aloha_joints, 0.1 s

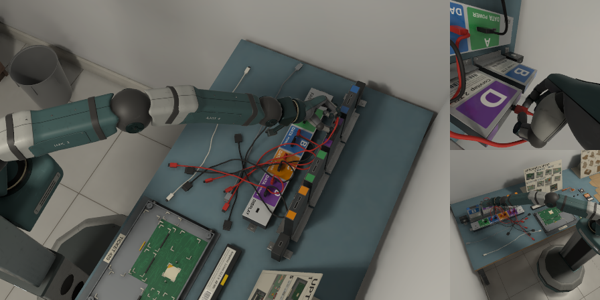R joints 52 83 40 -7 -75, 563 -695 169, -6 -87 -49, 100 -2 -8, 3, tips 17 33 107, 18 57 109, 6 45 63. Torso joints 768. Base. Camera -166 -761 1431, 38 23 -89, 39 -92 -7
[0.911, 1.446, 0.701, -0.117, -1.311, 0.03, 0.017, 0.033, 0.107, 0.018, 0.057, 0.109, 0.006, 0.045, 0.063, 0.768, 0.000, 0.000, 0.000]

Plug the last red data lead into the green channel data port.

[0.910, 1.460, 0.673, -0.104, -1.311, 0.00, 0.018, 0.038, 0.105, 0.019, 0.051, 0.106, 0.006, 0.044, 0.063, 0.768, 0.000, 0.000, 0.000]
